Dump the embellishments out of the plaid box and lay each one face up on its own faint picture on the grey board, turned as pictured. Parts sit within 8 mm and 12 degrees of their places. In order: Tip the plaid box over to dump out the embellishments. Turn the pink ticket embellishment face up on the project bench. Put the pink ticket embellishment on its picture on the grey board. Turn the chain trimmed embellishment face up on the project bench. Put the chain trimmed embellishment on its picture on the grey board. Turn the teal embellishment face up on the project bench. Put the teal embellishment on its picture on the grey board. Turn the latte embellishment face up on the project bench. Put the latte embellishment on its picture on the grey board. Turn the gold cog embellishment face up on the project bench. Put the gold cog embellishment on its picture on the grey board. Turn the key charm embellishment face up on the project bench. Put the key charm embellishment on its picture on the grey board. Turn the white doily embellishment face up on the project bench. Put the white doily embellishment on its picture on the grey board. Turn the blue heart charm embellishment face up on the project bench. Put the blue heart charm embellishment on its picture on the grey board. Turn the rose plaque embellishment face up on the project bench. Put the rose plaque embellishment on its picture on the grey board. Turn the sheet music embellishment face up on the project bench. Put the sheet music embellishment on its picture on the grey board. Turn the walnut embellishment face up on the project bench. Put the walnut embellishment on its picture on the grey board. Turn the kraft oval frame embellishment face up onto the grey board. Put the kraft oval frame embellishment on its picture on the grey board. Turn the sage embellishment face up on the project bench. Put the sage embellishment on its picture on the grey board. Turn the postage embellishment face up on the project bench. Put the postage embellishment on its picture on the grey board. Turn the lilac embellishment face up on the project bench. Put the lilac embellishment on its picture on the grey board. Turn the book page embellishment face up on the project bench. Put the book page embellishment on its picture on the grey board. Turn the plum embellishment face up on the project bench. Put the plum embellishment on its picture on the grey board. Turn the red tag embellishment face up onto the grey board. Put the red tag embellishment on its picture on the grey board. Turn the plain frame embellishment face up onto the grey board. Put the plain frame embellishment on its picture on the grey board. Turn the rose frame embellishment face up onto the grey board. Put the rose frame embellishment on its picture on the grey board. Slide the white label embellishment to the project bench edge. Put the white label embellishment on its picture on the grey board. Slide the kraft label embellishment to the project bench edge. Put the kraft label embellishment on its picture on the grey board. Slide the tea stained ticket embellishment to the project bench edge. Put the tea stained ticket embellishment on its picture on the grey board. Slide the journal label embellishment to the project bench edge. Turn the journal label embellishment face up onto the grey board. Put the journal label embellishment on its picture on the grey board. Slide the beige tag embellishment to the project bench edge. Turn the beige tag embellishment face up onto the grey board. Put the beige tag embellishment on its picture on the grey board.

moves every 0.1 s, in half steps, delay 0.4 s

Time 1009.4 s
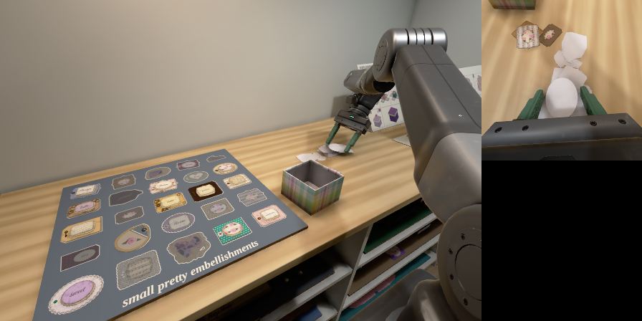C530 R585595444451581469439493579066e583512380

hold
hold
hold
R499498496500500500497
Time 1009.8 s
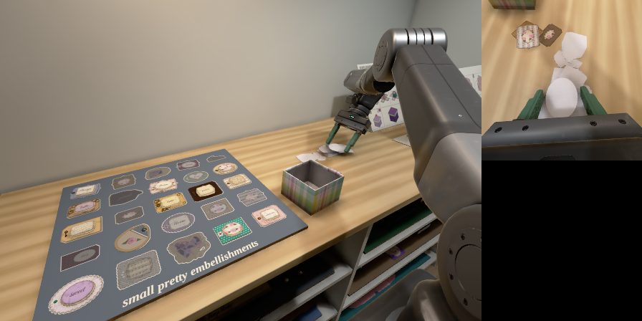C530 R585595444451581469438493579066e583512381

hold
R499496498502500499497
hold
R499498496500500500497
